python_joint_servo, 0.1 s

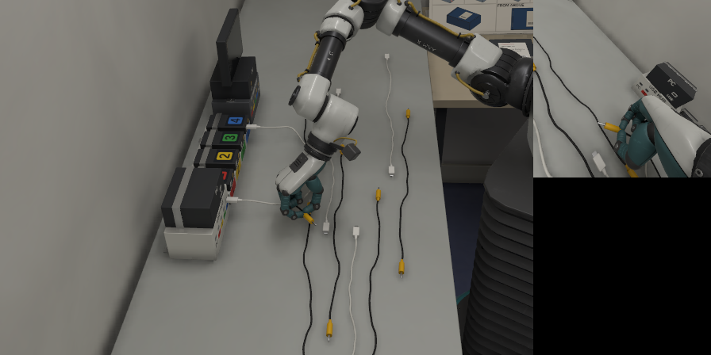R joints -2 117 107 -100 43 -111, 496 -401 898, 7 12 -99, 85 -53 0, 0, tips 17 36 106, 20 49 108, 7 45 64, -10 43 57, -22 42 52. Torso joints 193. Base. Camera 1311 233 1815, -59 -52 -62, -61 79 -8
arm.servo_j([-0.034, 2.048, 1.860, -1.742, 0.754, -1.934])
arm.gripper.move(0.000)
arm.move_thumb(0.017, 0.036, 0.106)
arm.move_index(0.020, 0.049, 0.108)
arm.move_middle(0.007, 0.045, 0.064)
arm.move_ring(-0.010, 0.043, 0.057)
arm.move_little(-0.022, 0.042, 0.052)
torso.move(0.193)
base.move(0.000, 0.000, 0.000)

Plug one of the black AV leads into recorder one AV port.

arm.servo_j([-0.028, 2.136, 1.909, -1.780, 0.863, -1.662])
arm.move_thumb(0.019, 0.049, 0.099)
arm.move_index(0.023, 0.035, 0.097)
arm.move_middle(0.006, 0.045, 0.064)
arm.move_little(-0.021, 0.041, 0.052)
